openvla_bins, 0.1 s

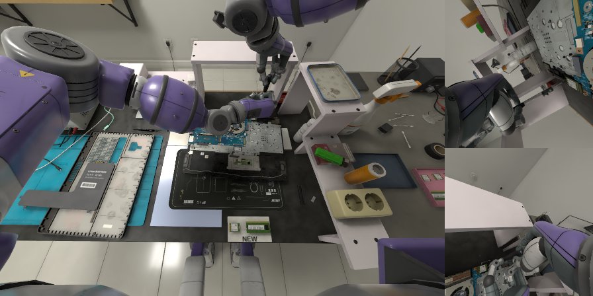R 133 -199 435, 12 55 83, 76 -58 28, 12, tips 16 39 123, 16 68 128, 4 63 125, -10 44 55. L 142 -181 497, 33 -78 53, -94 -30 15, 0, tips 18 -37 106, 19 -55 108, 7 -44 63, -10 -43 56. Base. Head 0 63. Camera 502, 0 -46 -89

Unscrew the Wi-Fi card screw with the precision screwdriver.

128 128 128 128 128 128 48 128 128 128 128 128 128 128 127 128 128 128 129 128 128 128 128 128 128 0 128 128 128 128 128 128 128 128 128 128 128 128 128 128 128 128 128
